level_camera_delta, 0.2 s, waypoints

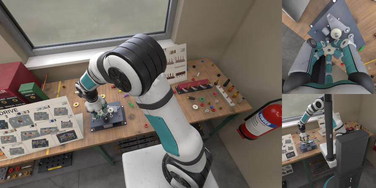R -246 707 396, 1 100 0, 99 -1 15, 31, tips 0 -22 147, 22 -7 146, 14 20 147, -14 20 147, -22 -7 146. Base. Camera 1701, 0 80 61, 100 0 0

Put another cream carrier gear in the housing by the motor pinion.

R495505498500500501486t500514493i483505491m487485490r512484490l516504491 B500501500
